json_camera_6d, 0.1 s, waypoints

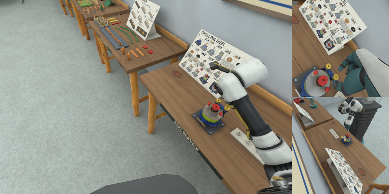R 359 -17 628, 1 65 76, 57 -62 53, 14, tips 15 27 125, 15 67 125, 6 44 74, -9 41 66, -21 39 60. Base. Camera 1554, 0 -65 -76
{"arm": {"position": [0.359, -0.017, 0.628], "rotation": [-0.819, -0.431, 0.379, 0.574, -0.623, 0.531], "gripper": 0.014, "thumb": [0.015, 0.027, 0.125], "index": [0.015, 0.067, 0.125], "middle": [0.006, 0.044, 0.074], "ring": [-0.009, 0.041, 0.066], "little": [-0.021, 0.039, 0.060]}, "base": [0.000, 0.000, 0.000]}

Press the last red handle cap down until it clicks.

{"done": true}
